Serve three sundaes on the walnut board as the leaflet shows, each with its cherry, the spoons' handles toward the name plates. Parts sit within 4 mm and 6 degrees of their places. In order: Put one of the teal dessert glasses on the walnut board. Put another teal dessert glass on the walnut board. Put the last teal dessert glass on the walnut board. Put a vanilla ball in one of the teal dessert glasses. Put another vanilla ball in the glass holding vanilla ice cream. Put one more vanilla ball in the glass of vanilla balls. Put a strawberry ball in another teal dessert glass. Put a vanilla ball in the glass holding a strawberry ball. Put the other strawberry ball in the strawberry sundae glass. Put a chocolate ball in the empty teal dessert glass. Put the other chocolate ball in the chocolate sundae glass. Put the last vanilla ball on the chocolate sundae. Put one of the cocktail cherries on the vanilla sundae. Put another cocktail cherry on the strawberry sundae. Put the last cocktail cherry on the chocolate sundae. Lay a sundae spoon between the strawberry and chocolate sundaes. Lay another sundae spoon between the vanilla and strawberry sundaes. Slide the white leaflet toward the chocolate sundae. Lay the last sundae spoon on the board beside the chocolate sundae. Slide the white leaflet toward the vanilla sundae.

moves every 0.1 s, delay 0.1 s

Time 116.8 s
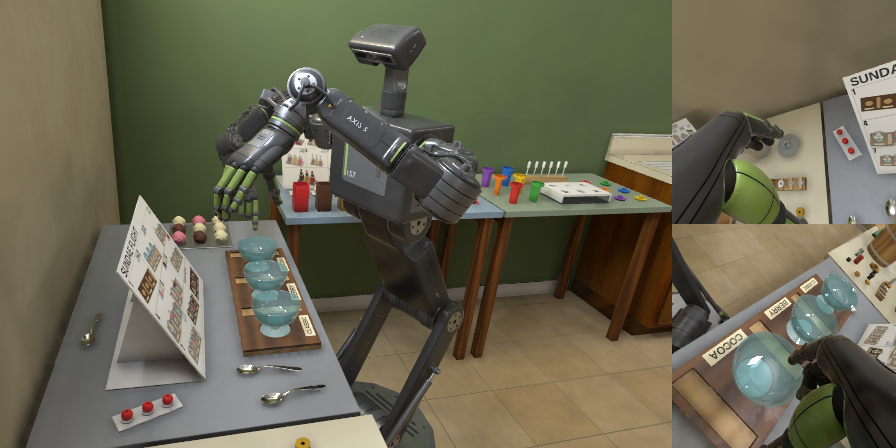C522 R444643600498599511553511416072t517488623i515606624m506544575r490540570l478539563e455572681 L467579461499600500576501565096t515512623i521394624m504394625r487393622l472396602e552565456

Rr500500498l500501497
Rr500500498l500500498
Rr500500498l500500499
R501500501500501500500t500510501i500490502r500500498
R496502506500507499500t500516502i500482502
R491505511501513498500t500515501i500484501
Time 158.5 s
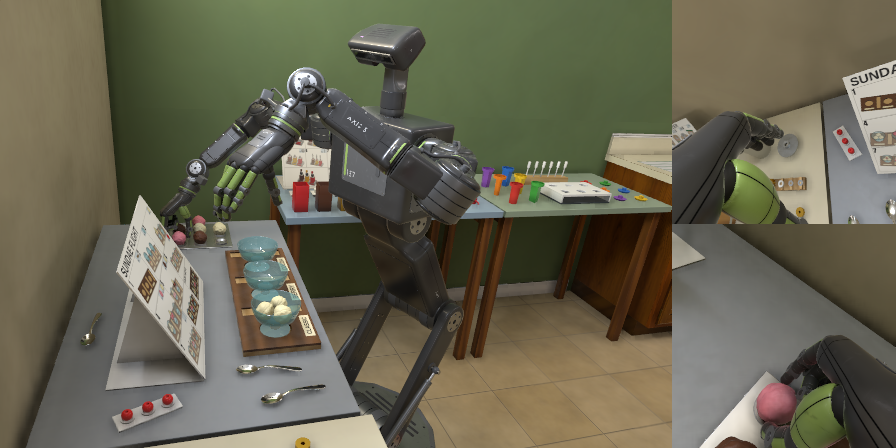C522 R385673624521596480415508447027t515518624i515575626m506544574r490541566l479540559e447578675 L467579461499600500576501565096t515512623i521394624m504394625r487393622l472396602e552566456

Rt500501500i500497499
Rt500505499i501493498m500500499r500500499
Rt501510498i502489497m500500497r500500497l500500497
Rt501512498i502489498
R502497500t501513498m500500497r500500497l501500497
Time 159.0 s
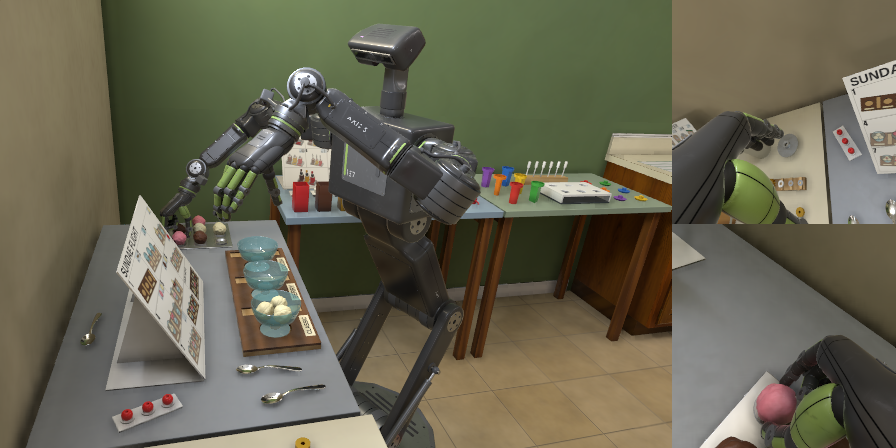C522 R385673624521596480415508447024t515518624i515571625m506544573r490541565l479540558e447578675 L467579461499600500576501565096t515512623i521394624m504394625r487393622l472396602e552566456

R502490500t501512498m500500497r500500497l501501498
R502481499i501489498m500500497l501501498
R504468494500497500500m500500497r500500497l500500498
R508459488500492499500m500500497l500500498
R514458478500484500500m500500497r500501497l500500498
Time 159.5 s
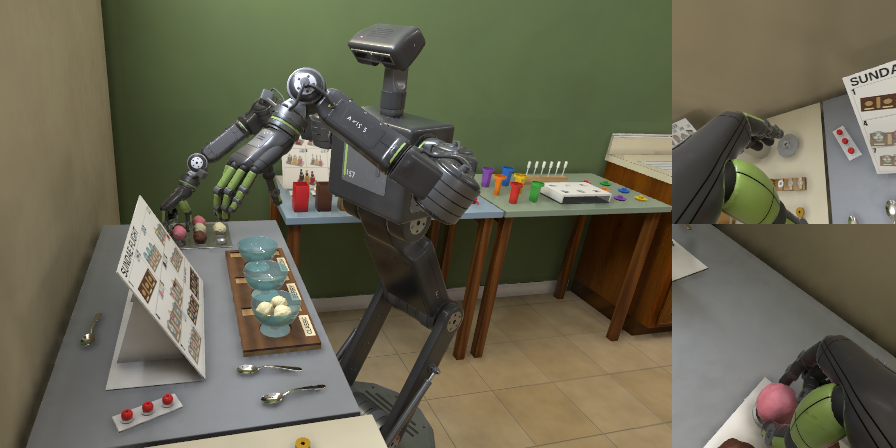C522 R386666623522596480416508446024t515519624i515572625m507544568r490540561l479540554e451577678 L467579461499600500576501565096t515512623i521394624m504394625r487393622l472396602e552566456

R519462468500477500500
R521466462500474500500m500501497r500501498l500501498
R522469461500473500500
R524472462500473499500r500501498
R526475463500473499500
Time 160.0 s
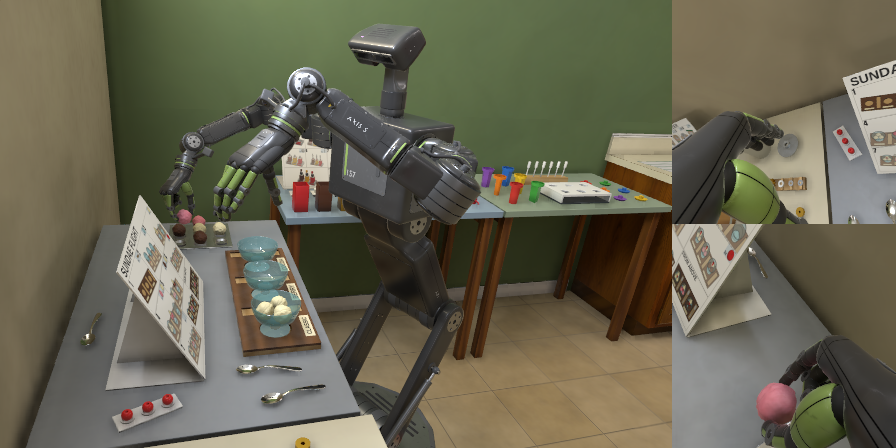C522 R395647607527596491444508418024t515519624i515572625m507545563r490541557l478541551e451576678 L467580461499600500576501565096t515512623i521394624m504394625r487393622l472396602e552566456

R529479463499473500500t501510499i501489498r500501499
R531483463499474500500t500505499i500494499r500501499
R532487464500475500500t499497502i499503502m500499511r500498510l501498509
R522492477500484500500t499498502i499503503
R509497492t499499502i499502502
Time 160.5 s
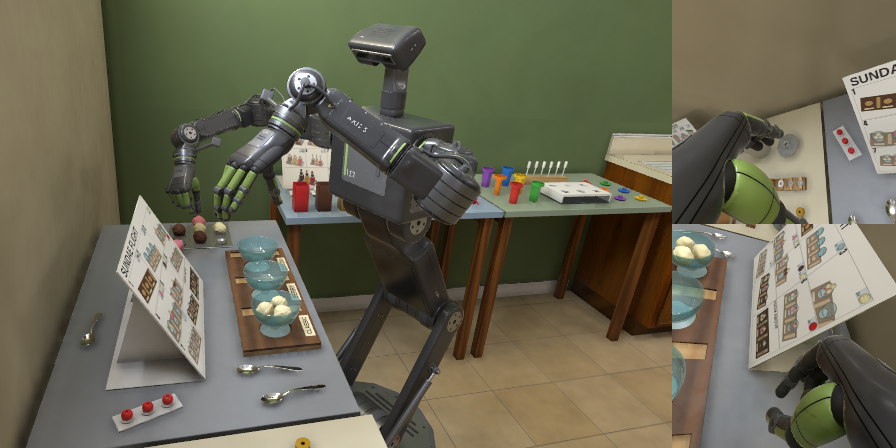C522 R411637589528596505489508401005t516531623i516559623m507544565r490542558l479540553e442576670 L467579461499600500576501565096t515512623i521394624m504394625r487393622l472396602e552566456

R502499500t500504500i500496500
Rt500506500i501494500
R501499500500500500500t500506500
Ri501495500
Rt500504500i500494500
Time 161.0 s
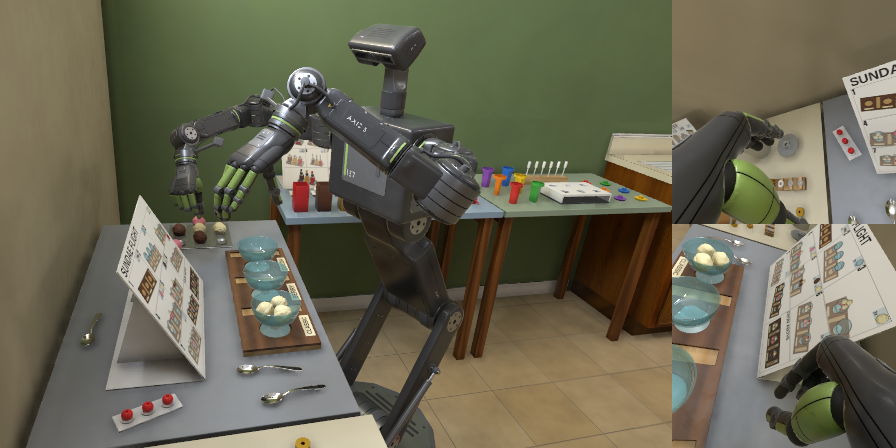C522 R413636587528596506494508400001t515534624i516557626m507544574r490540566l479539560e441577669 L467579461499600500576501565096t515512623i521394624m504394625r487393622l472396602e552566456

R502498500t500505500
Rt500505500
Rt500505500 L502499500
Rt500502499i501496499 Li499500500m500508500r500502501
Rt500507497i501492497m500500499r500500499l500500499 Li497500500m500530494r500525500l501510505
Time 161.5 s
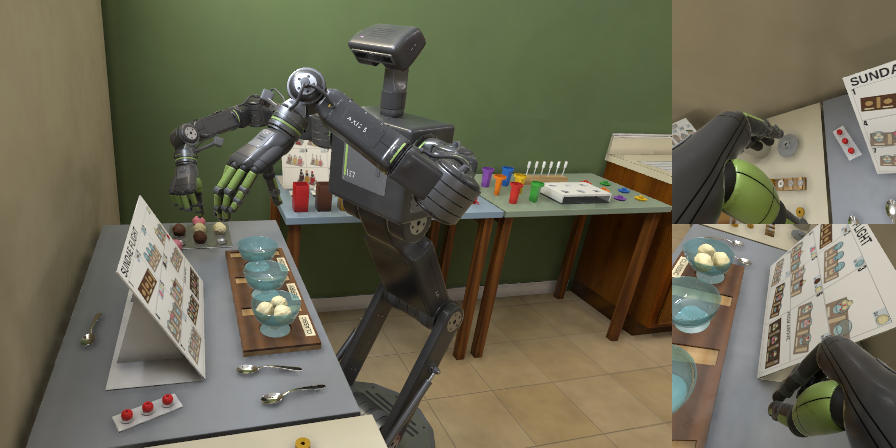C522 R413636587528596506494508400000t515540625i516552626m507544574r490540566l479539560e441577669 L467579461499600500576501565096t515512623i521394624m504394625r487393622l472396602e552566456

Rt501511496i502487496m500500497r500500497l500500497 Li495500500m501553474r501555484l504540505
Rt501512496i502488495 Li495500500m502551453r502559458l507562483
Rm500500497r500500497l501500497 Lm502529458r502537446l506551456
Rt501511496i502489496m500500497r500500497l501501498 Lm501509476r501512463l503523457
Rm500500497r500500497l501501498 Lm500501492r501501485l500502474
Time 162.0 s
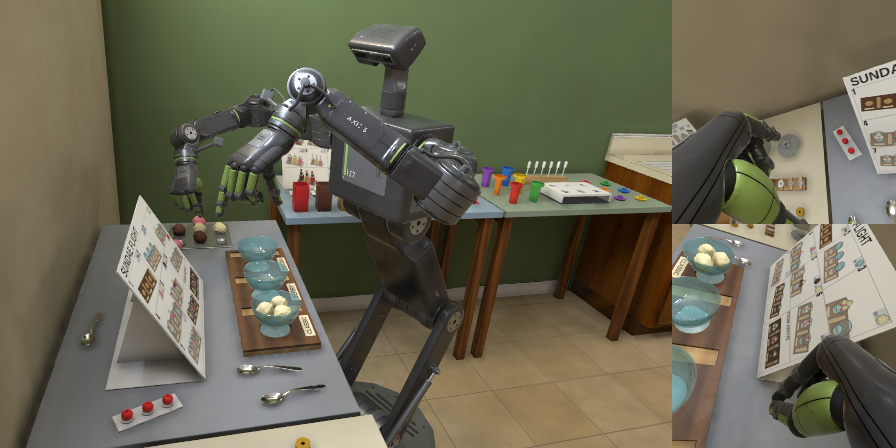C522 R413636587528596506494508400000t515540624i517550625m507544571r490540563l479539557e441577669 L467580461499600500576501565072t515512623i515395624m506455582r489459582l478459586e552566456

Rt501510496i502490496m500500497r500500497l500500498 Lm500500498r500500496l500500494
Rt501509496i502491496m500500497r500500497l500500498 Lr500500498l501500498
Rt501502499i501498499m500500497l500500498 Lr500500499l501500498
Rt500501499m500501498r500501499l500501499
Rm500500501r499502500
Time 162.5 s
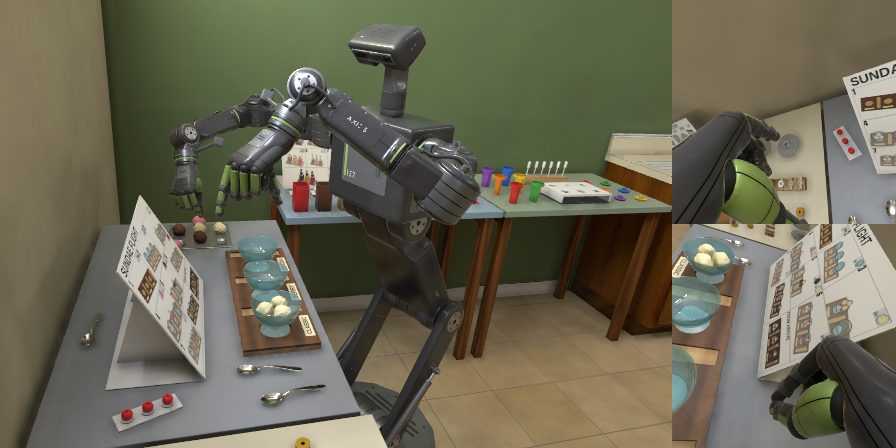C522 R413636587528596506494508400000t515540624i518551625m507544566r490540559l479540553e441577669 L467580461499600500576501565072t515512623i515395624m506456575r490460566l479462561e552566456

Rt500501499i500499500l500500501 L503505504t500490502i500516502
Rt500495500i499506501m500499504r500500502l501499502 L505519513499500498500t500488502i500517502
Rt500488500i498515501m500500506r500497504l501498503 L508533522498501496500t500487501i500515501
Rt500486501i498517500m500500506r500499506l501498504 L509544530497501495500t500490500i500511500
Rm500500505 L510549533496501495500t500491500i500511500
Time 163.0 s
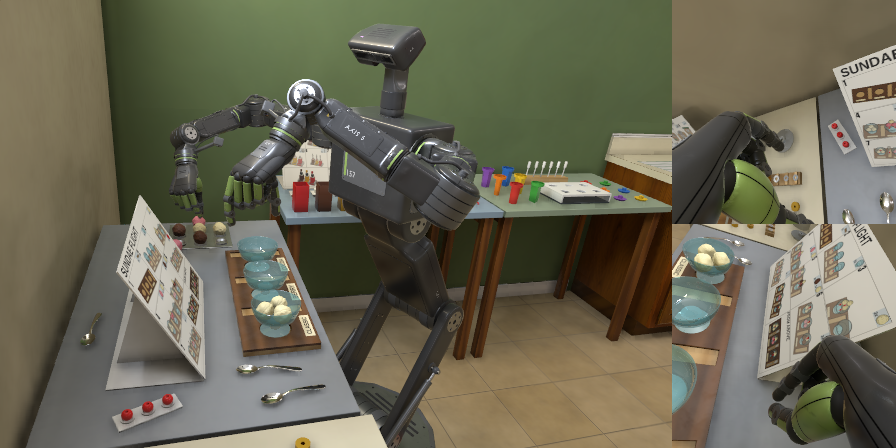C522 R413636587528596506494508400000t515535624i517557626m507543569r490540561l479540555e441577669 L468587466502600498576499565052t515500625i515411626m506456575r490460566l479461560e552569455

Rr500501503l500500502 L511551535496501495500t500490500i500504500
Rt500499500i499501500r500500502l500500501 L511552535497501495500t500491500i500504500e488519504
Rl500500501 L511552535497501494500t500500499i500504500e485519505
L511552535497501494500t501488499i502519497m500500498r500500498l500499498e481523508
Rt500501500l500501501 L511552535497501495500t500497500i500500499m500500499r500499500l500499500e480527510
